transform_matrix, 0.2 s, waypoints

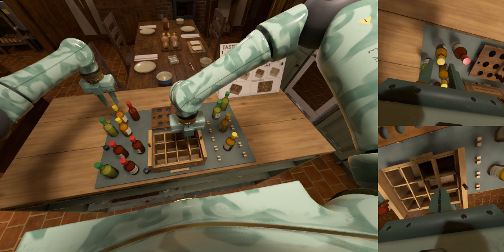R 361 -45 140, 0 0 -100, 0 -100 0, 3. L 582 272 165, -1 1 -100, 0 -100 -1, 34. Base. Camera 110 -11 572, 57 -9 -82, -16 -99 0
right matrix: 1.000 0.004 0.000 0.361 0.004 -1.000 0.000 -0.045 0.000 0.000 -1.000 0.140; gripper: 0.003
left matrix: 1.000 -0.001 -0.008 0.582 0.000 -1.000 0.008 0.272 -0.008 -0.008 -1.000 0.165; gripper: 0.034
base: 0.000 0.000 0.000

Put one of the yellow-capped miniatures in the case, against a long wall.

right matrix: 1.000 0.013 0.001 0.360 0.013 -1.000 0.005 -0.045 0.001 -0.005 -1.000 0.137; gripper: 0.000
left matrix: 1.000 0.000 -0.008 0.582 0.000 -1.000 0.008 0.272 -0.008 -0.008 -1.000 0.165
